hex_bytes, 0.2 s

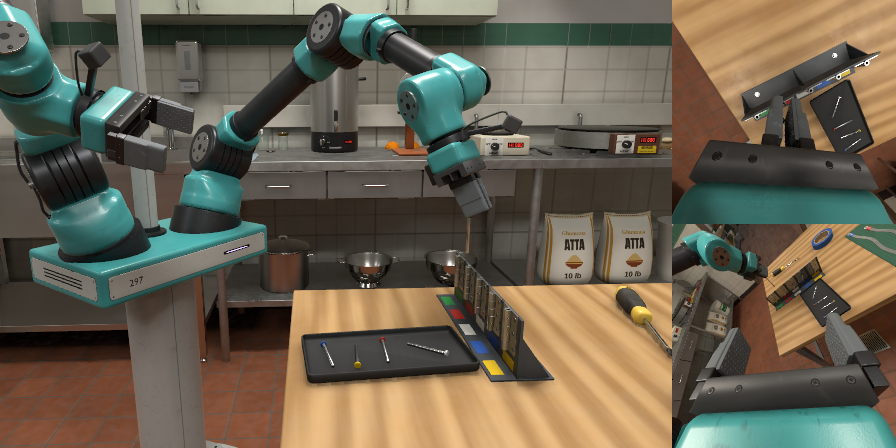R -225 54 726, 96 29 -1, -13 42 -90, 94. L 223 170 820, 40 88 -26, -54 -1 -84, 8. Camera 355, 0 24 97, 100 0 0

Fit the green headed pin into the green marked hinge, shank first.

7FF8007FF8008008000007216CC7CC800800800FFF
